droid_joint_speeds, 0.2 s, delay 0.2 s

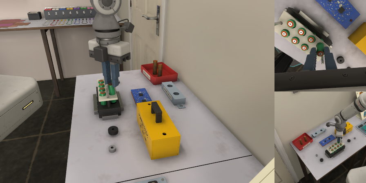R joints -28 19 127 1 35 -43, 419 189 924, 0 1 -100, 94 -35 -1, 17. Torso joints 493. Base. Camera 605 -312 1182, -18 86 -49, 98 20 -1

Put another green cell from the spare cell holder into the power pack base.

[-0.02, 0.02, -0.04, -0.06, 0.06, 0.06, 1.00, 0.000, 0.000, 0.000, 0.00]
